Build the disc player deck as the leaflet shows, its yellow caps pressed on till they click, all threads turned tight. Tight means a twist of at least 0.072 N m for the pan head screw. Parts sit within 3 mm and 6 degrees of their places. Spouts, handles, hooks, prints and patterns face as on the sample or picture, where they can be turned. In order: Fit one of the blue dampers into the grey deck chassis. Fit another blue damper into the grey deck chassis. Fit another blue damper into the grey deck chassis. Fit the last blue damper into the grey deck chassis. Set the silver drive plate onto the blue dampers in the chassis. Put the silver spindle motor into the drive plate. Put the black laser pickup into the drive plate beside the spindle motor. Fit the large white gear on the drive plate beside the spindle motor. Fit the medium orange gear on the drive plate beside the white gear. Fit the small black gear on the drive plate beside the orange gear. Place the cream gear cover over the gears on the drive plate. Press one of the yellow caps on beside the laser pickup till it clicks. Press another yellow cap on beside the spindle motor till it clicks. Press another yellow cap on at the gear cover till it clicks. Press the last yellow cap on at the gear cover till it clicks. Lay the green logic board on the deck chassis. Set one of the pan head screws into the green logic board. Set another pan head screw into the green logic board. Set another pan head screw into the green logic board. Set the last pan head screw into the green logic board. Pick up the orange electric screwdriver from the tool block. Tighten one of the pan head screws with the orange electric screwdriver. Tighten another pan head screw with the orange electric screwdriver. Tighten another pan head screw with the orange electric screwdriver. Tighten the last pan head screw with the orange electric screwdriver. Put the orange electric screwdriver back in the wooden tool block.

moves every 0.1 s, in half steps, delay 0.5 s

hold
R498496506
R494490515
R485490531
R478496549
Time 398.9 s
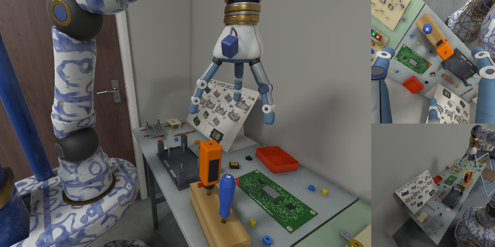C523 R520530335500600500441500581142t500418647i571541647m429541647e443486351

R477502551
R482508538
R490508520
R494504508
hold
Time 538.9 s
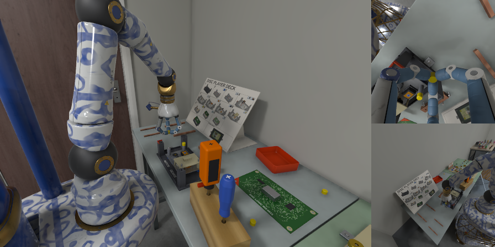C523 R479590419500600502578499562010t500486632i511506632m489506632e446483355

hold
hold
hold
R504504502501500503500
R506510502500500504500
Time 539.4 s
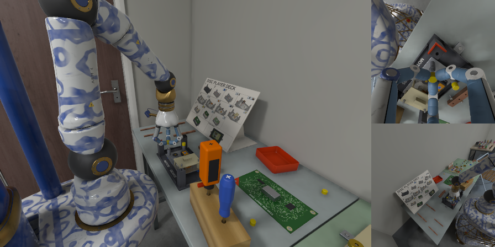C523 R480593402500600501584500554010t500486632i511506632m489506632e441482349

R504514502m505496497
R502514501
R500514500
R500512500t500504498i496497497m504497497
R500508500t500501499i498499499m502499499
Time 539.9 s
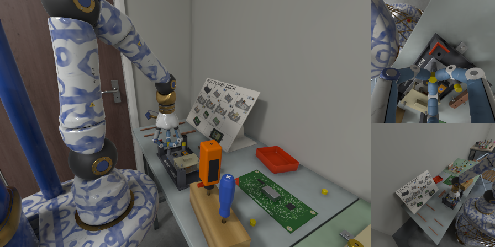C523 R480594402499600501585501553010t500486632i511506632m489506632e443482351

Rt500499500i501500500m500501500
Rt500499500i501501500m499501500
Rt500498500i502501500m498501500
Rt500498500i502501500m497502500
Rt500498500i502501500
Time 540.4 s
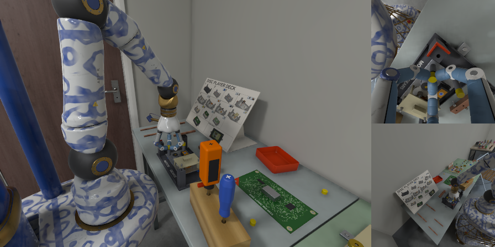C523 R480598402498600500585502553010t500486632i511506632m489505632e445482352

hold
R500498500m498501500
R498486499
R497476501499500497500i501501501
R497478501500500496500m500501501
R499486502
hold
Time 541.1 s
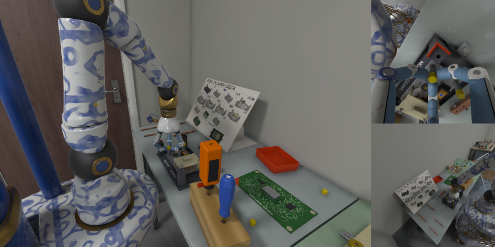C523 R480598402498600500585502553017t500482632i514508632m486508632e445482352

R500498500
hold
Rt500505501i496497500m505497500
hold
Rt500505500i495497500m505497500
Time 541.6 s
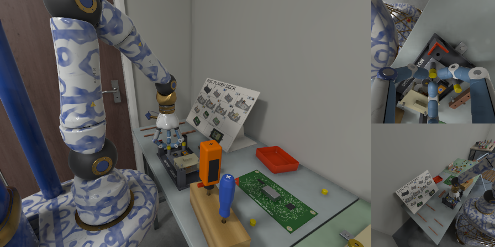C523 R480594403500600500585500553019t500482632i515509633m485509633e442482350

Rt500505500i495498500m505497500
Rt500505500i495498500m505497500
Rt500505500i495497500m505497500
Rt500505500i495497500m505497500
Rt500501499i498499499m502499498
R500502500t500503498i496498497m505497497
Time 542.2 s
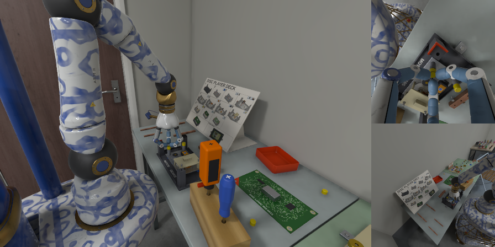C523 R480594403500600500585500553009t500488633i511506633m490506633e442482350

R500508500t500504497i495497496m505497496
R500514500t500504498
R500518500
R500522500t500504498m506497497
R498528499t500506497i492496495m509496495
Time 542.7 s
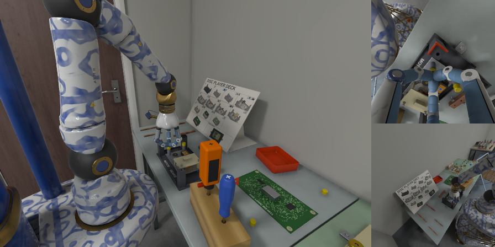C523 R480594403500600500585500553000t500492633i507504634m493504634e442482350

R499530497i491495495m510495495
hold
Rm509495496
hold
hold
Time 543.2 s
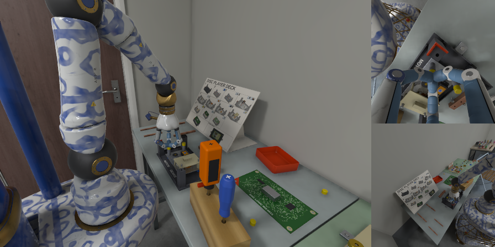C523 R480596403500600501585499553000t500494631i507504631m493503631e443482351

R498508499t500504499i494496497m507496497
R504492495t500496501i501500500m499500500
R527484477500510500500t500488502i509505501m491505501
R554478458500520500500t500485502i512507501m488507501
R570482447500526500500t500489501i510506501
R576488443500526500500
R576490441498528499500
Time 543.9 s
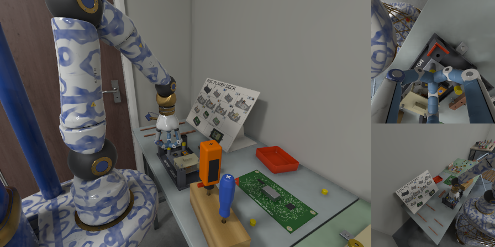C523 R480596403500600500585500553000t500494631i506504632m494504631e443482350

R578490442498528499500
R578492442498528499500
R576492441498528499500
R574496436498530499500
R571500434499530497500
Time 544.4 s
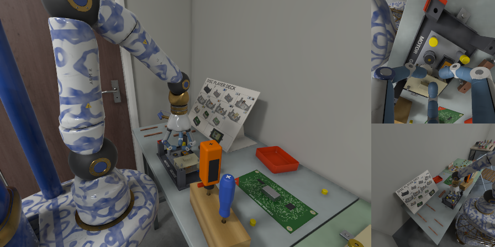C523 R495591391499600501593500537025t500479633i518510633m482510633e444482348

R564506429499532497500
R557512424501534498500
R552518422500536500500
R549520418498536499500
R547522418498536499500
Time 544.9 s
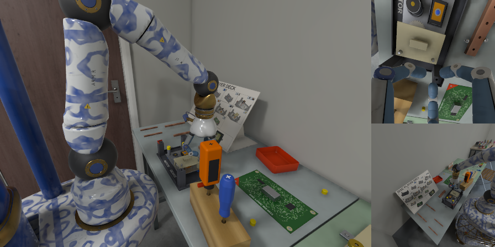C523 R515590375499600500599501511026t500478633i518511633m482510633e452483350

R543524416499536497500
R537528416498536499500
R534528417498536499500
R531526420498534499500
R526524431500530500500
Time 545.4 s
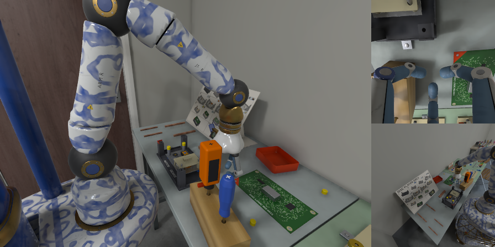C523 R529594354499600501598501480026t500478633i518511633m482511633e463486349

R518524451501522498500
R510522470499512497500
R504514486498506499500
hold
hold
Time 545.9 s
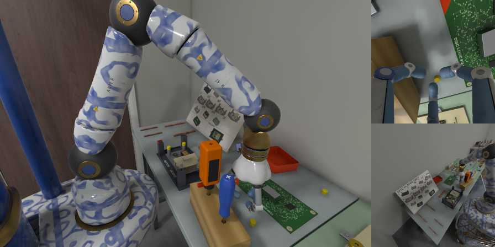C523 R538600333499600500587501450026t500478633i518511633m482511633e475490347

hold
R499512502
R499526502
R500530500
R500524500
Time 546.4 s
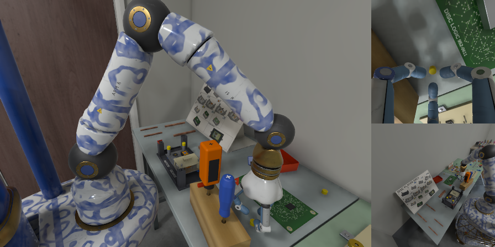C523 R540604327499600500582501443026t500478633i518511633m482511633e478492346

R498514499501500498500
hold
hold
Rt500504500i498499500m503499500
Rt500506500i496498500m504497500
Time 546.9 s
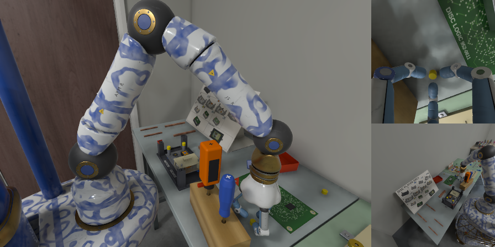C523 R540609328499600500582501443026t500478633i518511633m482511633e481494346

Rm504497500
Rt500504500i496497500m504497500
Rt500504500i496497500m505498500
Rt500504500i496497500m505498500
Rt500502500i495498500m502499500
